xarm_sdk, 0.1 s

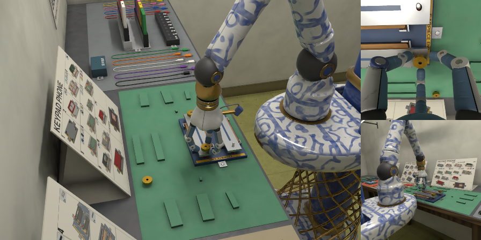R 412 72 54, -1 0 -100, 53 85 -1, 36, tips 0 -26 147, 22 13 147, -22 13 146. Base. Camera 662 822 768, -18 -77 -62, -97 23 -1
arm.set_servo_cartesian([412.0, 72.0, 54.2, -179.7, -0.1, 148.0])
arm.set_gripper_position(212)
arm.move_thumb(0.0, -26.0, 146.6)
arm.move_index(22.2, 12.9, 146.9)
arm.move_middle(-22.1, 13.0, 146.5)
base.move(0.0, 0.0, 0.0)

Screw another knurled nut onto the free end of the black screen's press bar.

arm.set_servo_cartesian([411.4, 72.7, 54.1, -179.9, -0.6, 176.0])
arm.set_gripper_position(210)
arm.move_thumb(0.0, -25.2, 146.9)
arm.move_index(22.6, 13.4, 147.1)
arm.move_middle(-21.8, 12.7, 145.9)
base.move(0.0, 0.1, 0.0)
